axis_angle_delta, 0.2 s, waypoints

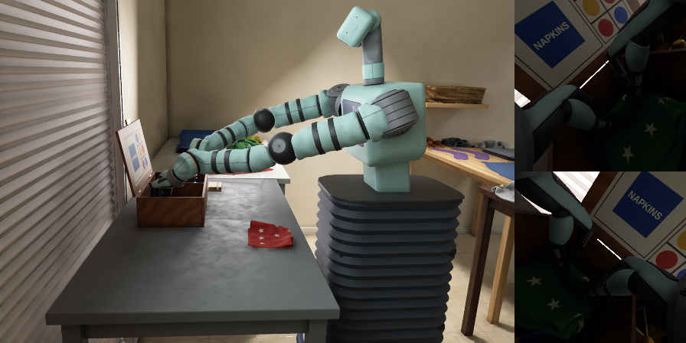R 713 -99 56, 13 22 -97, 98 13 16, 0, tips 16 32 106, 16 44 106, 7 43 108. L 719 -27 55, 10 -23 -97, -96 25 -16, 0, tips 13 -30 106, 17 -42 105, 3 -42 106. Base. Camera 516 1252 478, -8 -97 -24, -100 8 3

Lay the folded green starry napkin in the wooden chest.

right position: 0.2 0.0 -0.8; rotation: -0.23 -0.96 -0.15 1.1; thumb: -0.1 2.8 -1.0; index: 0.0 -1.5 -0.6; middle: -0.3 -1.1 -0.6
left position: 0.2 0.1 -0.8; rotation: -0.08 -0.99 0.10 1.2; thumb: 0.2 -2.5 -1.0; index: -0.1 1.6 -0.7; middle: 0.1 0.7 -0.4
base: 0.0 0.0 0.0
